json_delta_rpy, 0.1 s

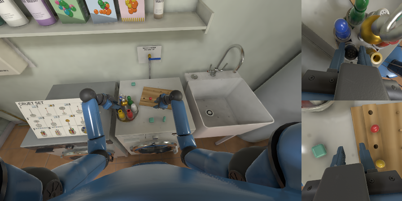R 548 -83 99, 32 45 -83, 94 -25 22, 34. L 530 191 156, 25 -42 -87, -86 -51 0, 31. Base. Camera 101 -6 813, 56 -5 -83, -8 -100 0

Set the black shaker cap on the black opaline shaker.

{"left": {"position": {"x": 0.3, "y": -0.2, "z": -2.9}, "rotation": {"roll": -0.1, "pitch": 0.1, "yaw": 0.0}, "grip": 0.45}}
